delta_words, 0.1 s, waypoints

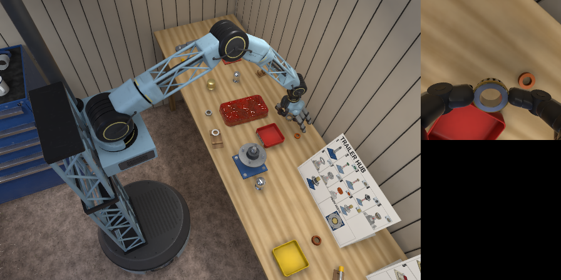R 466 1271 952, 15 99 6, 81 -9 -59, 38, tips 0 -32 158, 30 101 174, 0 29 160, -30 100 174. Base. Camera 2212, 3 85 53, 100 -3 0

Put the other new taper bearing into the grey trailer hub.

R left 50 up 50 near 50 tipaway 3 ccw 1 tipright 11 close 14t500507497i500497502m500489496r500497502 B501500500
